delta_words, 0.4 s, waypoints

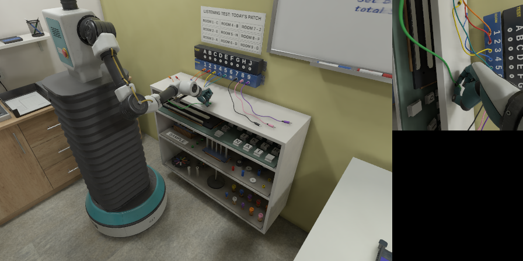R 55 689 1216, 59 80 3, 3 -6 100, 1, tips 17 34 106, 18 58 108, 6 43 74, -10 40 66, -21 39 59. Base. Camera 1549, -2 58 81, 100 3 0

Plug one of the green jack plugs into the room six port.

R down 3 near 1 tipaway 0 close 1t501507496i501493495m500500497r500500497l501500497 B500500500
